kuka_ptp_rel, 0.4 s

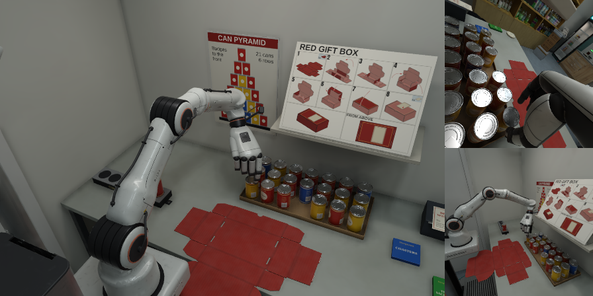R joints 2 49 67 -62 113 105, 654 -125 128, -1 -1 -100, -74 -67 1, 41, tips 21 23 176, 21 110 178, 9 62 105, -14 57 94, -30 55 84. Torso joints 525. Base. Camera -332 -517 1011, 72 38 -58, 42 -90 -6

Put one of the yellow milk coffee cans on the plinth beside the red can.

PTP_REL {A1 0.24, A2 0.61, A3 0.56, A4 1.21, A5 -1.54, A6 1.07}
GRIP(40.7)
